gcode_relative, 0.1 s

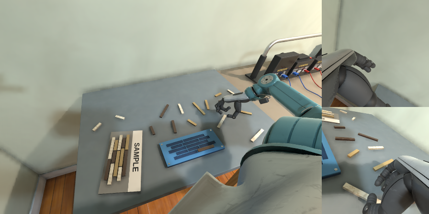R 274 -585 889, -10 37 -93, 98 21 -2, 10, tips 17 29 107, 17 65 108, 6 43 74. L 461 95 1432, 22 -83 -50, -94 -32 11, 96, tips 15 12 123, 21 -106 124, 4 -106 125. Base. Head -41 44. Camera 116 -53 1407, 54 -47 -70, -65 -76 0

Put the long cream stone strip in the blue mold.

T1 G91 G1 X-0.2 Y2.9 Z-5.0 A0.1 B0.0 C-0.4 S10.5
